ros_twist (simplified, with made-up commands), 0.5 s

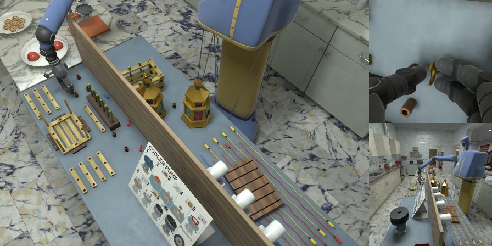R 804 -600 840, 4 27 -96, -15 -95 -27, 11, tips 0 -17 176, 15 16 177, -15 17 177. Base. Camera 1282 645 2202, -43 -35 -83, -63 78 0

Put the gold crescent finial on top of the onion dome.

twist: {linear: {x: -0.002, y: 0.000, z: -0.020}, angular: {x: 0.00, y: 0.00, z: 0.00}}
gripper: {position: 0.012}
thumb: {thumb_x: 0.000, thumb_y: 0.000, thumb_z: 0.002}
index: {index_x: 0.000, index_y: -0.003, index_z: 0.002}
middle: {middle_x: 0.000, middle_y: -0.002, middle_z: 0.003}
cmd_vel: {linear: {x: 0.000, y: 0.000}, angular: {z: 0.000}}
